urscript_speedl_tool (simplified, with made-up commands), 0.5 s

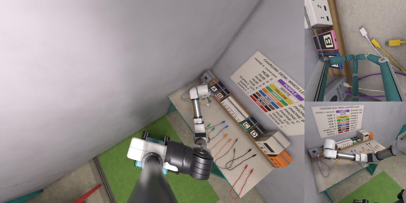R 514 1069 467, 47 86 21, -88 43 21, 4, tips 0 -8 200, 7 4 199, -7 4 200. Base. Camera 1142, 0 93 36, 100 0 0

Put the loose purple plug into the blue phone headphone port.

speedl(in_tool([-0.036, 0.025, -0.003, 0.04, -0.27, -0.66]), a=5)
rq_move(249)
set_thumb([0.000, 0.000, 0.000])
set_index([0.000, 0.000, 0.000])
set_middle([0.000, 0.000, 0.000])
set_base([0.000, 0.000, 0.000])
